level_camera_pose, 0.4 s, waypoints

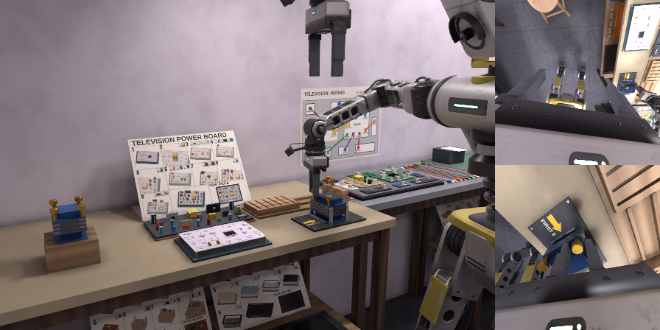R 217 387 1342, 0 100 0, -14 0 99, 28. L 152 -3 833, 0 100 0, -19 0 98, 110. Base. Camera 489, 0 22 98, 100 2 0
R554597586500600500486500599028 L538499458500600500481500598110 B500500500

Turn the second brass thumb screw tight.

R554597586500600500490500599010
